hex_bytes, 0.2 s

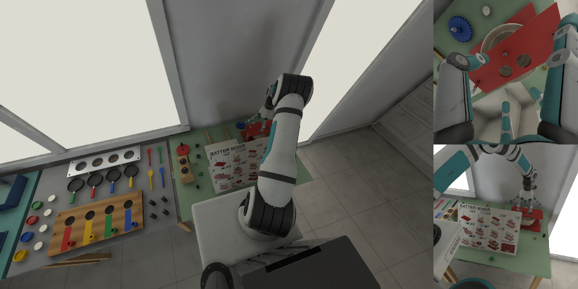R 316 808 717, 0 100 0, 31 0 -95, 104, tips 0 -60 147, 111 -36 131, 35 49 147, -35 49 147, -109 -35 133. Base. Camera 1795, 0 83 56, 100 0 0

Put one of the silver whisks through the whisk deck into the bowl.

5CC83F7CF7F57FC70771D8008198008008008007C67B58008347B7800800800800800800800
